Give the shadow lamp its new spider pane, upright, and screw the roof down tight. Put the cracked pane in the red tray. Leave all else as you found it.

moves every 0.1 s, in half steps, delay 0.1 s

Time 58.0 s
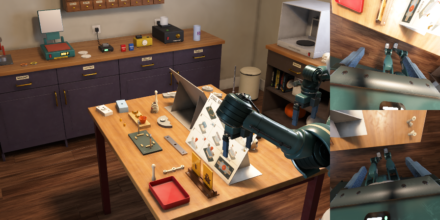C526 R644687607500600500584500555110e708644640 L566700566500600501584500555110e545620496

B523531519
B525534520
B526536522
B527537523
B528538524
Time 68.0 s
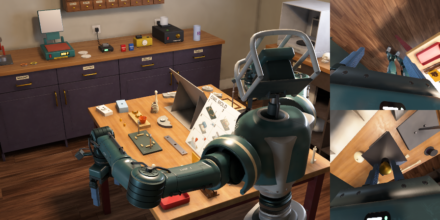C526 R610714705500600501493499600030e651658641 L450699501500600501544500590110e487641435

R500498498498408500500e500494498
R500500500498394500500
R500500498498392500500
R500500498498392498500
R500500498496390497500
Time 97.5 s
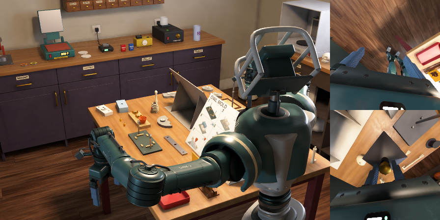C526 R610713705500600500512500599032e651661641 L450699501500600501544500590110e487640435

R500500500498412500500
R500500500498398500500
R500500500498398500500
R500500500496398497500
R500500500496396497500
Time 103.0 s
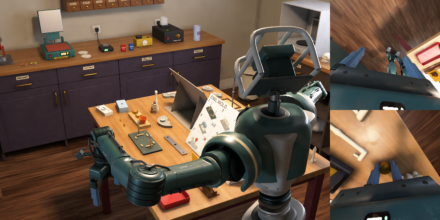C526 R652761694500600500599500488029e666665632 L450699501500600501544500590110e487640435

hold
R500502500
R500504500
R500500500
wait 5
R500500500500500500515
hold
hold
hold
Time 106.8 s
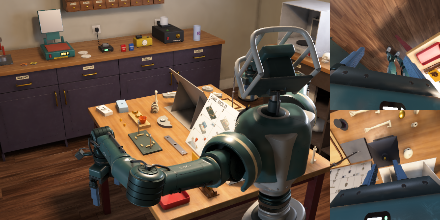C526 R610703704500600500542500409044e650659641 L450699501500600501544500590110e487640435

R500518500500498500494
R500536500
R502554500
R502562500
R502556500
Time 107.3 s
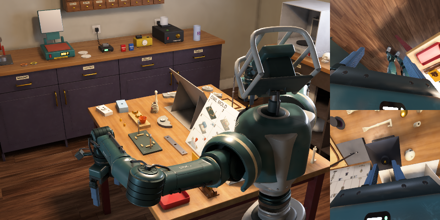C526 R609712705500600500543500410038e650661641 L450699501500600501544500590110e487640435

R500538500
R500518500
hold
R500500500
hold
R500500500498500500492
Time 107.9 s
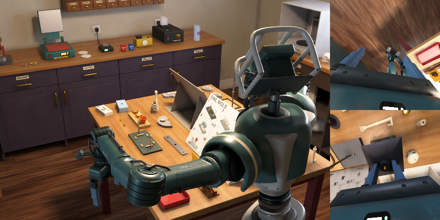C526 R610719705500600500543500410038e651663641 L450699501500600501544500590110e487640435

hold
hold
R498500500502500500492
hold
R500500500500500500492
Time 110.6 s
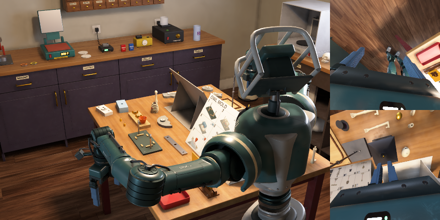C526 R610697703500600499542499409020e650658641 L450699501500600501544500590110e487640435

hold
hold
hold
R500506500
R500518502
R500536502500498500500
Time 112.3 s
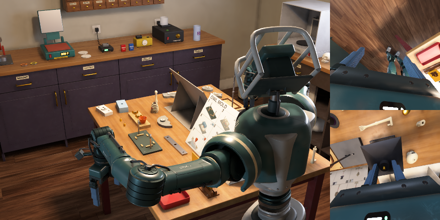C526 R610719704500600500544500410038e651663641 L450699501500600501544500590110e487640435

hold
hold
R500500500500500500492
hold
R502500498500500500492
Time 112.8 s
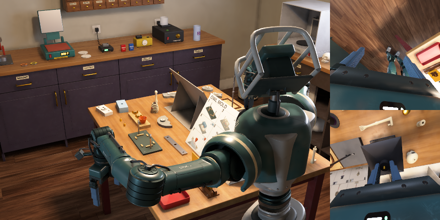C526 R609719704500600500544500410026e651663641 L450699501500600501544500590110e487640435

hold
hold
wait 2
R500486498
R500470500
R500448500
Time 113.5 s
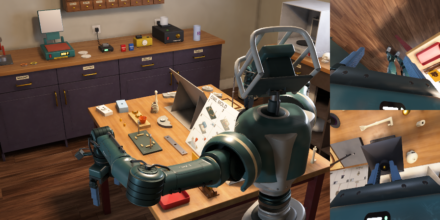C526 R610716704500600500544500410026e651662641 L450699501500600500544500590110e487640435

R500432500
R500424500
R500428498
R502442490500504500500
R508456477500508500500
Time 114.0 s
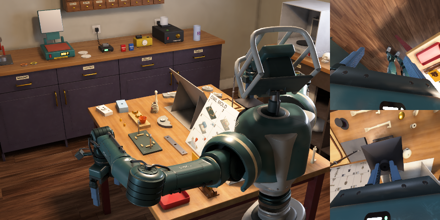C526 R610699704500600500544500410026e650659641 L450699501500600501544500590110e487640435

R518468459500518500500
R527478442500530500500
R535492423500534500500
R539506412500534500500
R540518410500532502500
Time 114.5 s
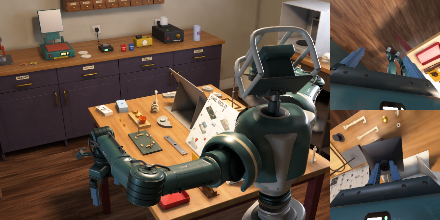C526 R617694689501600501523501403026e662658635 L450699501500600501544500590110e487640435

R540528408498530502500
R539538412498528502500e569496436
R539546414498528500500
R536552419498526502500
R535562425498524500500
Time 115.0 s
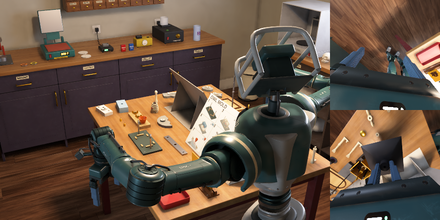C526 R627703666500600500495500400026e682656617 L450699501500600501544500590110e487640435

R531568433500524500500
R528576436500524500500
R525582446500524502500e522496459
R519586455500522502500e511500476
R515590466500516500500e503498493
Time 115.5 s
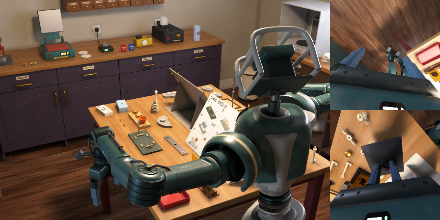C526 R635727648500600500471500404026e692653601 L450699501500600501544500590110e487640435

R511594474500510500500e497500507
R507584483500506500500
R504570491
R503550496
R500534498
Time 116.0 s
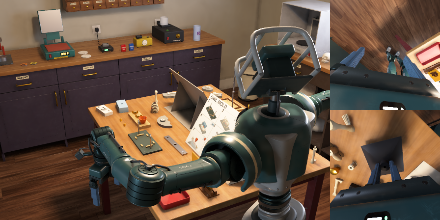C526 R637747644500600500466500406026e690654605 L450699501500600501544500590110e487640435

R500522500
R500518500
hold
hold
hold
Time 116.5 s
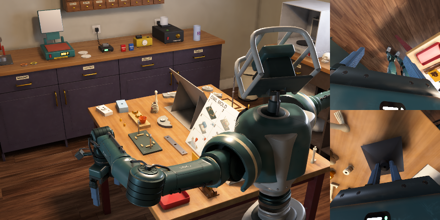C526 R637752644501600500465500406026e688654608 L450699501500600501544500590110e487640435

R500500500500500500518
hold
hold
hold
hold
hold
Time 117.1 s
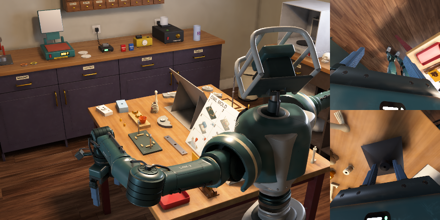C526 R637752644501600500465500406044e688654608 L450699501500600501544500590110e487640435

R500494500
R500484500
R500470500
R500458500e515498474
R495446507
R486436522
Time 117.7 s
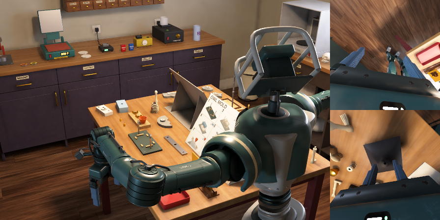C526 R637746644500600500466500406044e690653605 L450699501500600501544500590110e487640435

R474430538500504500500
R466430552500514500500
R457430563500524500500
R452430568500530500500
R452434572500532500500
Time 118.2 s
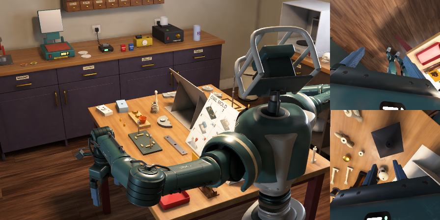C526 R628725657500600500454500411044e685655612 L450699501500600501544500590110e487640435

R449440574500532500500
R446444579500534500500
R446452579500534498500
R444458583502534498500
R443466585502534500500
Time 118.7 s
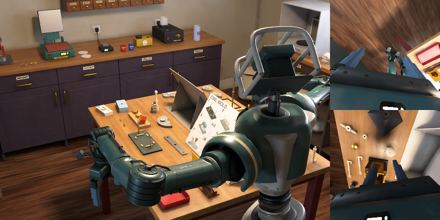C526 R616711675500600499431499427044e673658626 L450699501500600501544500590110e487640435

R443476585502534500500
R446492581502534500500e416498547 Le500500500
R455504565502530498500
R471508545502520498500
R485510524502512500500
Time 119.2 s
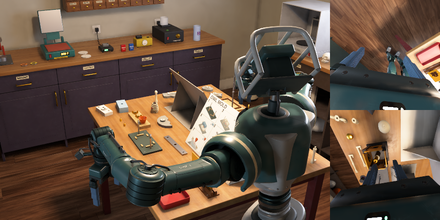C526 R600706697500600499411499454044e649659641 L450699501500600501544500590110e487640435

R496506511
hold
hold
hold
R502518498500500498492
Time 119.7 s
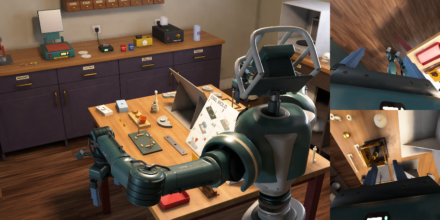C526 R599707699499600499410499457044e648659642 L450699501500600501544500590110e487640435

R504540501
R504562501502498498500
R504576501502498500492
R504580501
R502572500500500500492
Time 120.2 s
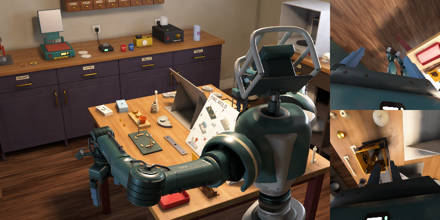C526 R600723700500600500410500456028e648663642 L450699501500600501544500590110e487640435

R500556500
R500542500
R500522500
hold
hold
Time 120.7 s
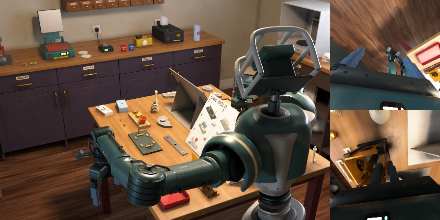C526 R600733700500600500410501456020e647665642 L450699501500600501544500590110e487640435

R500498500500500500494
hold
R500500500
R500500500500500500495
hold
R500500500500500500497
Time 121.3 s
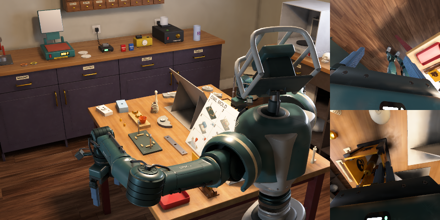C526 R600733700500600500410501456007e647665642 L450699501500600501544500590110e487640435

hold
hold
hold
R500500500500500500497
hold
hold
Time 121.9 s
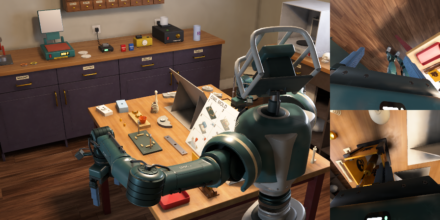C526 R600733700500600500410500457003e647665642 L450699501500600501544500590110e487640435

R500486500500498498504
R500470500
R500448500
R500434500
R500424500
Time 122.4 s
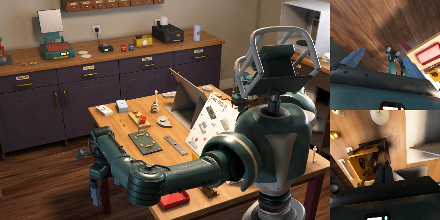C526 R600725700500600500410500456003e648663642 L450699501500600501544500590110e487640435

R498418500
R498418500500500500500
R498418500502500500500
R496408499507490497500
R493398495511480496500e496468501
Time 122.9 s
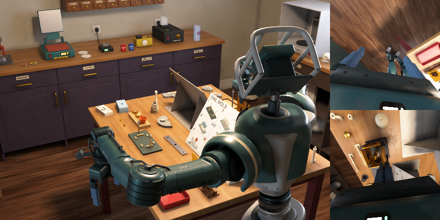C526 R600705699500600501410501456003e648659642 L450699501500600501544500590110e487640435

R485398485513474494500
R478400475513472494500
R468408463515470495500
R458416451516470493500
R450430440516470493500
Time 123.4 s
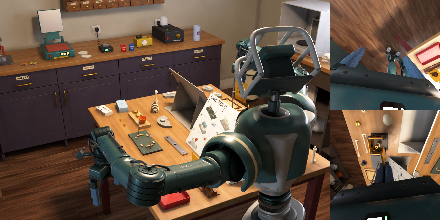C526 R595678694503599514423511437003e648652642 L450699501500600500544500590110e487640435

R442444430515470495500
R439458423515470495500
R436470421515470495500e484472501
R434484418513472496500e484462499
R434492416511474496500e476462499
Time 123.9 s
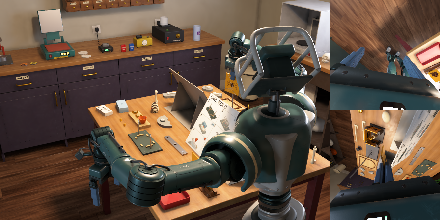C526 R578663673503595533447529420003e643645642 L450699501500600500544500590110e487640435

R434502416511476496500e470458498
R433510416511476496500e464460499
R434516416511476496500e456460498
R436522417511478496500e447464498
R436526417511478496500e437468498
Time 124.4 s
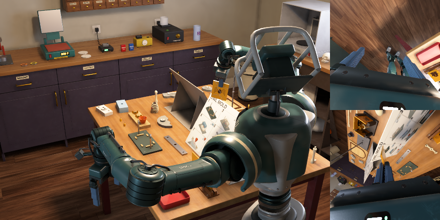C526 R563665653499591542465539415003e635636642 L450699501500600500544500590110e487640435

R436530419511478498500e429476497
R436536419511478498500e422482495
R438538419509480496500e414486492
R440542419509480496500e411488487
R441544424509480498500
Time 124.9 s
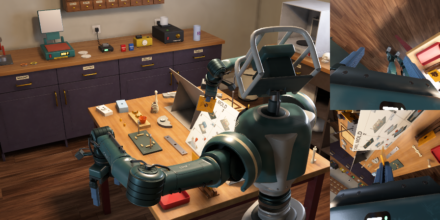C526 R545673630493585551484550415003e614629641 L450699501500600500544500590110e487640435

R443550424511480498500
R443554424511480496500
R445554426509480496500
R444556428509480498500
R446560431509482498500
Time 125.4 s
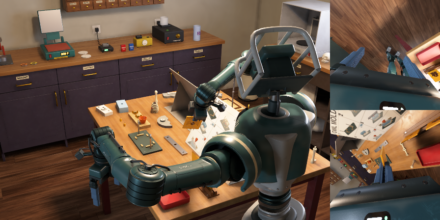C526 R528689608486580558503559419003e583631631 L450699501500600500544500590110e487640435

R448564431509482498500e413524445
R448568431509480498500
R450570433509480498500
R453572436511482498500
R454572440511482498500
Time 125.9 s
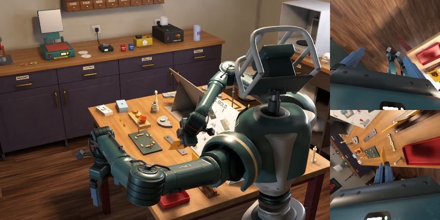C526 R515705592479576562517565426003e564638618 L450699501499600500544500590110e487639435

R456574443509482498500
R463568450507484497500e461552448
R472552464507486497500e473548460
R482534478504490499500
R492516488
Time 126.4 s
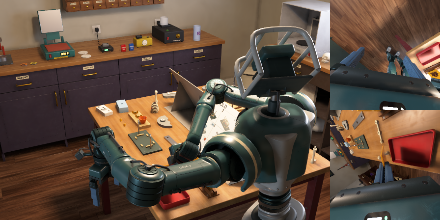C526 R505723578471571564529571435003e552652603 L450699501500600500544500590110e487640435

R499506496
hold
hold
R499512506
R496528509
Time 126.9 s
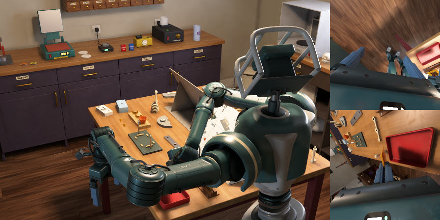C526 R503726576470571564530571436003e551653601 L450699501500600501544500590110e487640435

R493546513500502500500
R493558513
R496556509e502546502
R497548504e505552505
R500536502
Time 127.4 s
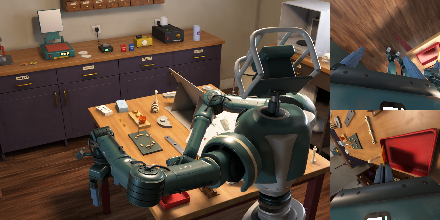C526 R502739579471571564530571436003e550662601 L450700501500600501544500590110e487640435

R500528500
R500516498
R500504500
hold
hold
R503512496498500500531
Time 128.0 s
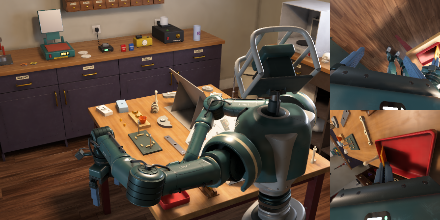C526 R502744579470570564530571436003e551667601 L450699501500600501544500590110e487640435

R503524493e503530496
R504530489e507546497
R506532489e503538493
R507532487e500526488
R507526483e499524484
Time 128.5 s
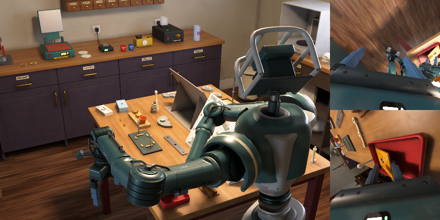C526 R503750577471571564530570435034e552674600 L450699501500600501544500590110e487640435

R510518478500500500500e497520481
R510508478
R510500480
R510498480
R507498487
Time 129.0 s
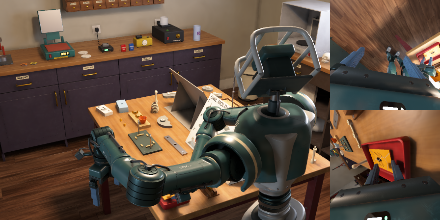C526 R506753571471571564529571436034e551678595 L450699501500600501544500590110e487640435

hold
hold
hold
R500490502
R500480502
R498468500
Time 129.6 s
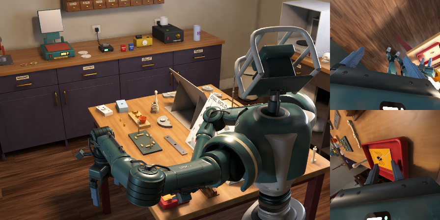C526 R506752571471571564530570436034e551678595 L450699501500600501544500590110e487640435

R498460500500504500500
R502464502493516503500
R505470505485530505500
R506472511478540508500
R507468518476546510500
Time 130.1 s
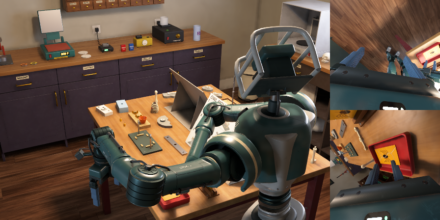C526 R507742572480576561513564424034e552674600 L450699501500600501544500590110e487640435

R508464524474548509500
R510462530474550509500
R512462535474550509500e523474549
R511460539474550509500e527468552
R510458543474550509500
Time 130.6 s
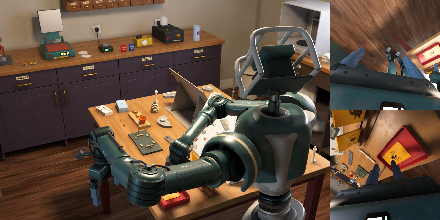C526 R510732580497589545470542415034e558670613 L450699501500600501544500590110e487640435

R512458545474550509500
R511458547474550509500
R509458547474550509500
R507458546474550509500
R508458544474548509500
